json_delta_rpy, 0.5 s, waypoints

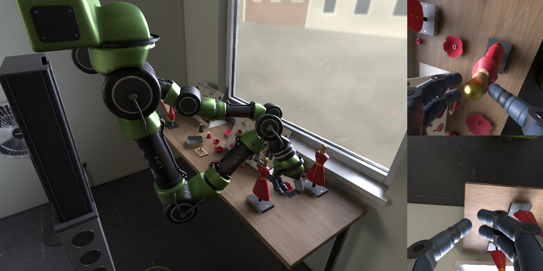R 477 -382 1188, 17 3 -98, -18 98 0, 7, tips 0 -13 145, 12 11 146, -12 11 147. L 665 -103 1079, 30 4 -95, -95 -12 -31, 32, tips 0 25 146, 12 -25 146, -12 -24 146. Base. Camera -54 -763 1737, 45 75 -49, 85 -52 -2

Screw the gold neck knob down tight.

{"right": {"position": {"x": 0.1, "y": 0.0, "z": -0.1}, "thumb": {"thumb_x": 0.0, "thumb_y": 0.1, "thumb_z": 0.0}, "index": {"index_x": 0.0, "index_y": 0.3, "index_z": 0.5}, "middle": {"middle_x": 0.0, "middle_y": 0.0, "middle_z": -0.3}}, "left": {"position": {"x": 2.8, "y": -3.0, "z": 0.4}, "rotation": {"roll": -0.2, "pitch": 0.1, "yaw": 70.4}, "thumb": {"thumb_x": 0.0, "thumb_y": 0.3, "thumb_z": 0.1}, "index": {"index_x": 0.0, "index_y": -0.5, "index_z": -0.1}, "middle": {"middle_x": 0.0, "middle_y": -0.3, "middle_z": 0.1}}, "base": {"forward": -0.1, "left": 0.1, "turn_left": 0.0}}
